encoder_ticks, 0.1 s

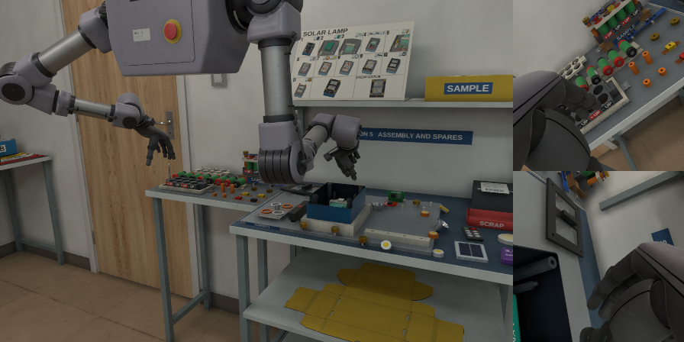R joints -10 5 115 16 -54 -50, 466 -278 138, 40 -27 -88, 74 66 13, 18, tips 15 30 124, 22 64 125, 5 63 126, -11 40 66, -27 38 59. L joints -53 51 136 0 -46 51, 275 360 178, 0 0 -100, -100 0 0, 96, tips 15 12 123, 26 -105 124, 5 -106 125, -16 -106 122, -40 -102 103. Torso joints 569. Base. Camera -742 -610 451, 85 48 -23, 49 -87 -3
1929,2103,3352,2228,1437,1476,18,15,30,124,22,64,125,5,63,126,-11,40,66,-27,38,59,1449,2633,3592,2052,1526,2630,96,15,12,123,26,-105,124,5,-106,125,-16,-106,122,-40,-102,103,569,0,0,2048

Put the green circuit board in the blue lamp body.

2009,2133,3276,2206,1406,1608,18,15,30,125,22,63,126,5,63,126,-11,40,66,-27,38,59,1451,2633,3592,2054,1524,2629,96,15,12,123,26,-105,124,5,-106,125,-16,-106,122,-40,-102,103,569,0,0,2048
